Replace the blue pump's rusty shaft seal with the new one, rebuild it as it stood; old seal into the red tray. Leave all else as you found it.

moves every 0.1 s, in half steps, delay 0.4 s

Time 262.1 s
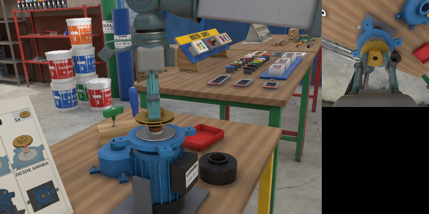C518 R489549403500600500486500599040e513496396

R500500500500352500500
R500500500500352500500
R500500500500352500500
R500500500500352500500
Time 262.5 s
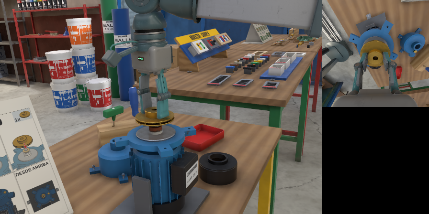C518 R489549403500600500418500557040e513496396

R500500500500352500500
R500500500500350500500
R500500500500350500500
R500500500500352500500
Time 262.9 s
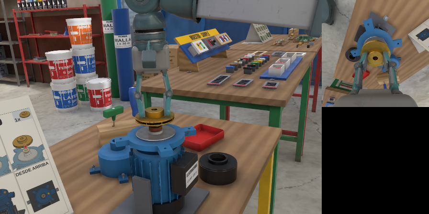C518 R489549403500600500403500474040e513496396

R500500500500352500500
R500500500500352500500
R500500500500352500500
R500500500500352500500
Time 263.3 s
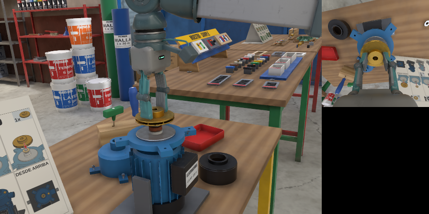C518 R489549403500600500458500409040e513496396

R500500500500352500500
R500500500500350500500
R500500500500350500500
R500500500500352500500
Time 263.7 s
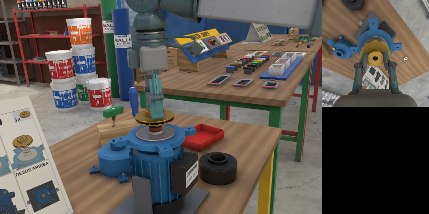C518 R489549403500600500542500409040e513495396

R500500500500352500500
R500500500500352500500
R500500500500354500500
R500500500500366500500
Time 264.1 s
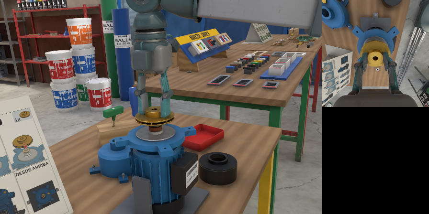C518 R489549403500600500597500474040e513495396

R500500500500386500500
R500500500500424500500
R500500500500460500500
hold
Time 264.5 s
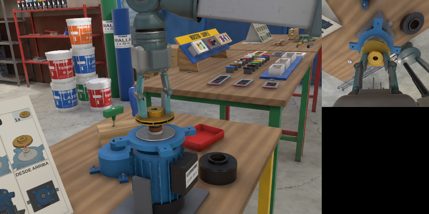C518 R489549403500600500583500557040e513495396

hold
hold
hold
R500500500500500500514
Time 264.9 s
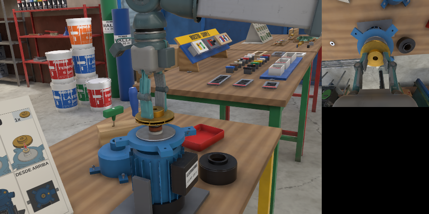C518 R489549403500600500552500585040e513495396

hold
hold
hold
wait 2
R500500500500518500500
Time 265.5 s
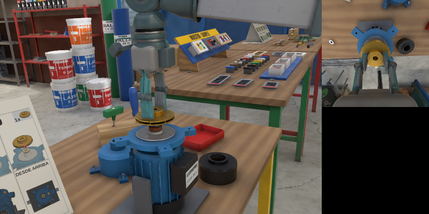C518 R489549403500600500551500586044e513495396

R500500500500550500500
R500500500500588500500
R500500500500618500500
R500500500500636500500
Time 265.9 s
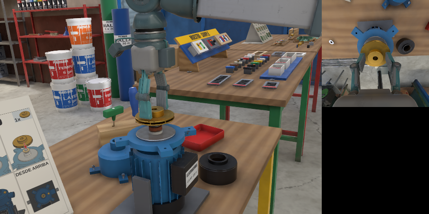C518 R489549403500600500552500586054e513495396

R500500500500644500500
R500500500500648500500
R500500500500648500500
R500500500500648500500
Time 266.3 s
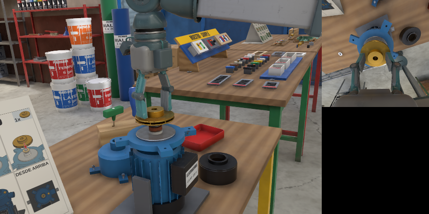C518 R489549403500600500587500549054e513495396

R499500498499648498500
R499500498499648498500
R500500500500648500500
R500500500500648500500
